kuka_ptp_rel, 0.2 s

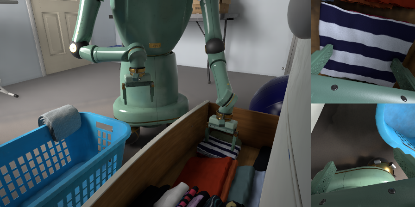R joints 24 26 -52 119 48 -115 95, 347 -120 380, 0 0 -100, 0 -100 0, 110. L joints 39 8 -20 50 34 -61 -24, 508 216 197, 6 -8 -100, -76 -65 1, 110. Torso joints 17. Camera 1236 -246 741, -90 21 -39, 23 97 -1

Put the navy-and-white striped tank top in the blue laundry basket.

L: PTP_REL {A1 1.98, A2 -0.81, A3 -0.67, A4 -5.66, A5 -0.37, A6 4.15, A7 -2.24}
